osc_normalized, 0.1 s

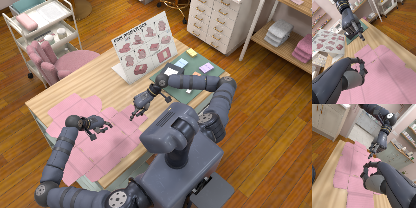R 452 -201 971, 2 14 -99, 28 95 14, 0, tips 33 78 94, 29 110 122, 6 40 64, -10 38 58, -22 37 54. L 513 21 959, 0 0 -100, -6 100 0, 0, tips 33 -78 95, 29 -110 122, 5 -40 64, -10 -38 59, -22 -38 54. Base. Camera -186 365 2233, 40 -43 -81, -70 -71 3

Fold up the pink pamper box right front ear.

[-0.043, 0.024, 0.029, 0.013, -0.005, 0.111, 1.00, 0.000, 0.000, 0.000, 0.000, 0.000, 0.000, 0.000, 0.000, 0.000, 0.000, 0.000, 0.000, 0.000, 0.000, 0.000, 0.000, -0.005, 0.004, -0.004, 0.000, -0.016, 1.00, 0.000, 0.000, 0.000, 0.000, 0.000, 0.000, 0.000, 0.000, 0.000, 0.000, 0.000, 0.000, 0.000, 0.000, 0.000, 0.000, 0.000, 0.000]
